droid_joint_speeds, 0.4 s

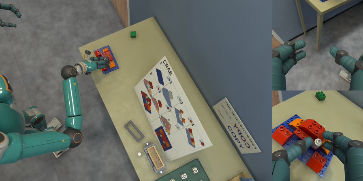R joints 44 26 -38 102 -3 -73 118, 604 -103 58, 83 2 -56, 26 -89 36, 18, tips 0 -18 145, 12 17 146, -12 19 147. L joints -3 60 26 119 100 -71 49, 390 345 153, 45 -62 -64, -81 -58 -1, 45, tips 0 32 145, 12 -31 146, -12 -31 147. Torso joints 466. Base. Camera 368 -608 1130, 22 23 -95, 73 -68 0

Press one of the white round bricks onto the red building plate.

[0.08, 0.04, 0.03, 0.09, 0.10, -0.13, -0.03, 0.84, 0.000, -0.002, 0.000, 0.000, 0.000, 0.000, 0.000, -0.001, -0.003, 0.00, 0.00, 0.00, 0.00, 0.00, 0.00, 0.00, 0.64, 0.000, 0.000, 0.000, 0.000, 0.000, 0.000, 0.000, 0.000, 0.000, 0.001, 0.000, 0.000, 0.000]
